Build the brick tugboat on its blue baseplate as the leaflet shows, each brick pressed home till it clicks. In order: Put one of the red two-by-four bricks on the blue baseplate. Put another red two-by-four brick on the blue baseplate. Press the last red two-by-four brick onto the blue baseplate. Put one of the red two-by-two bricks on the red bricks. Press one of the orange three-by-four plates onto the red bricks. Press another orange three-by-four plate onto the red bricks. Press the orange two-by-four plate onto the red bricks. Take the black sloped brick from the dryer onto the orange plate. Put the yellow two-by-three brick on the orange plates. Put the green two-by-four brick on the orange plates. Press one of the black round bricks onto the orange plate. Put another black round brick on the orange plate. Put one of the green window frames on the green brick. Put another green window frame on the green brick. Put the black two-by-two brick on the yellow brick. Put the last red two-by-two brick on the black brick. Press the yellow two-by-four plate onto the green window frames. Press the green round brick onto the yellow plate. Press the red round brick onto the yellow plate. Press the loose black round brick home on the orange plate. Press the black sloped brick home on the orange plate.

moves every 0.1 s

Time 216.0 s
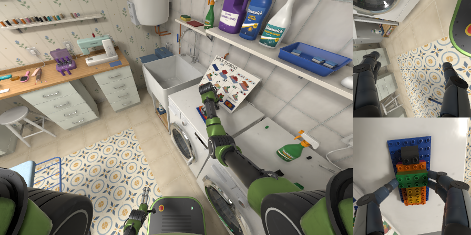C552 R561676401499600499405498468057t500464644i512538646m488538646e552633311 L446774274500569572500572431126t500575645i512426647m488426647e440651200 E500552

R500516499
R500512499
R500508499
R500503499
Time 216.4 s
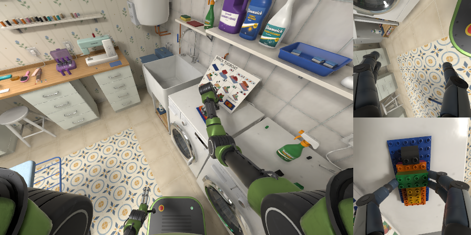C552 R561676401498600499405498468057t500464644i512538646m488538646e552633311 L446774274500569572500572431126t500575645i512426647m488426647e440651200 E500552

R500500499
R500500499
hold
R500500498
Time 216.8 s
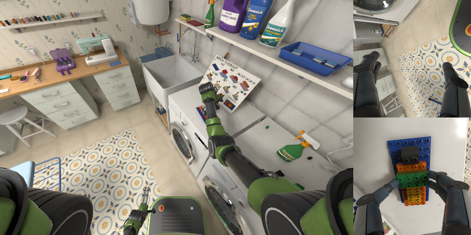C552 R561676400498600498405498468057t500464644i512538646m488538646e551633310 L446774273500570572500572430126t500575645i512426647m488426647e440650199 E500552

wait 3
R500500499t500522495i500481497m500481497
Rt500508499i500493499m500493499
Rt500499500i500501500m500501500
Rt500498500i500502500m500502500
Rt500497500i500503500m500503500
R500499499t500496500i500504500m500504500
Rt500494501i500505500m500505500
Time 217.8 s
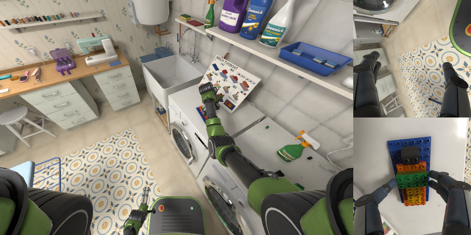C552 R561676399498600498405498468066t500459644i512542646m488542646e551633310 L446774273500570572500572430126t500575645i512426647m488426647e440650198 E500552

Ri500503500m500503500
Rt500497501i500501500
Rt500499501
Rm500500501
hold
R500498499
R500495499
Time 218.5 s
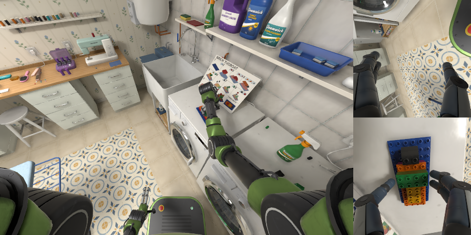C552 R561676399498600498405498468072t500455645i512544646m488544647e551633310 L446774273500570572500572430126t500575645i512426647m488426647e440650198 E500552

R500491499
R500484499
R501478499
R501472499
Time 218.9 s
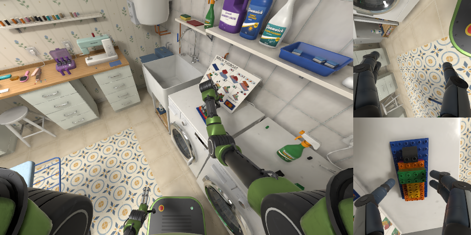C552 R561670399498600498405498468072t500455645i512544646m488544647e551633310 L446774273500570572500572430126t500575645i512426647m488426647e440650198 E500552

R501471499
R500478499
hold
hold
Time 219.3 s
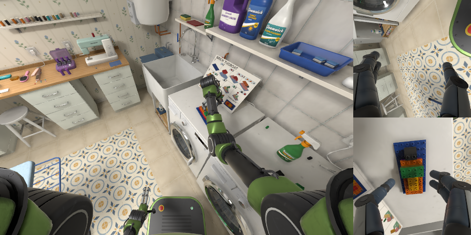C552 R561664399498600498405498468072t500455645i512544646m488544647e551631312 L446774273500570572500572430126t500575645i512426647m488426647e440650199 E500552

hold
hold
R512488498500501500500t500508500i500491500m500492500
R527478496500505500500t500512500i500488500m500488500
R547477494500518501500t500512500i500488500m500488500
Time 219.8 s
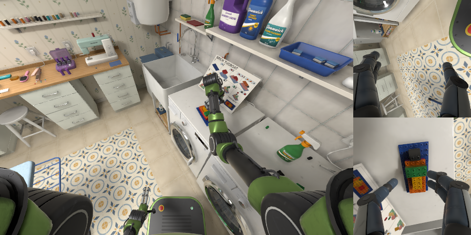C552 R564661399499600498405498469060t500461646i512538646m488539647e553631312 L446774273500570572500572430126t500575645i512426647m488426647e440650198 E500552

R561487491501532501500t500512500i500488500m500488500
R570497490506542499500t500512500i500488500m500488500
R573503489511545498500t500504499i500497500m500496499
R571505488519544497500t500513496i500491498m500489497
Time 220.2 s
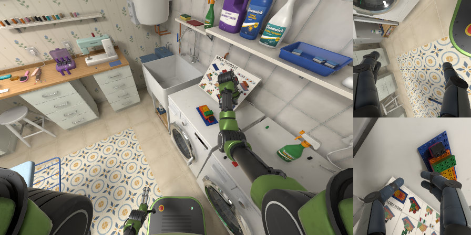C552 R589658396500600507401498517035t500474645i512526646m488526647e562629314 L446774273500570572500572430126t500575645i512426647m488426647e440650198 E500552

R569505487524542498500t500501500i500499500m500498500
R563505487528541500500t500511497i500491498m500491498
R558504487530540503500t500498502i500499501m500500501
R552504488530539506500t500505499i500496499m500495499
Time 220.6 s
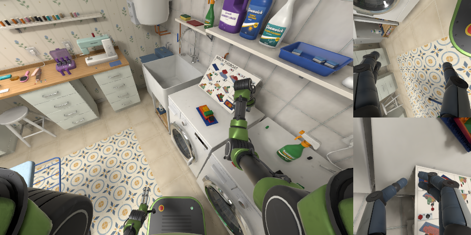C552 R611660393509592537421484559023t500481644i512520646m488520646e571636306 L446774273500570572500572430126t500575645i512426647m488426647e440650199 E500552

R547504488530538509500t500495502i500502501m500502501
R541504488529538512500m500502501
R537504487528538515500i500502501
R533503487527539517500
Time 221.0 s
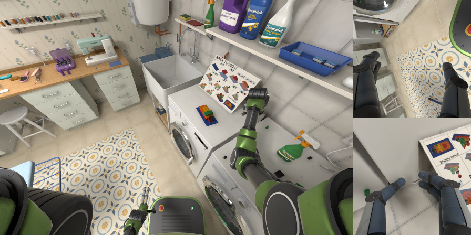C552 R625662390519578560457452576027t500477645i512522646m488521646e576642297 L445774273500570572500572430126t500575645i512426647m488426647e440650199 E500552

R531503487525539519500
R529502487523539520500
R528502487521539522500
R527502487519540524500
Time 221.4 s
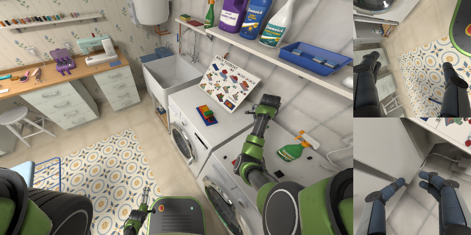C552 R635662386532566568506427568028t500477645i512522646m488522647e580645290 L445774273500570572500572430126t500575645i512426647m488426647e440650199 E500552

R526502487517540525500
R525502486514540527500
R525501485512540528500
R525501485510540529500
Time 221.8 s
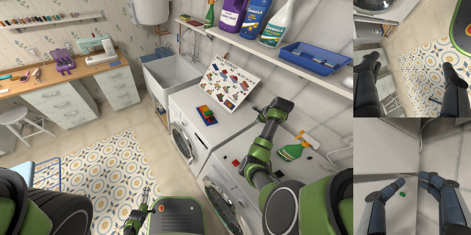C552 R644664382542567561557428540028t500477645i512522646m488522647e585644288 L445774273500570572500572430126t500575645i512426647m488426647e440650199 E500552

R526500484507539529500
R527500483504539530500
R529500480501539531500
R530500478497538532500
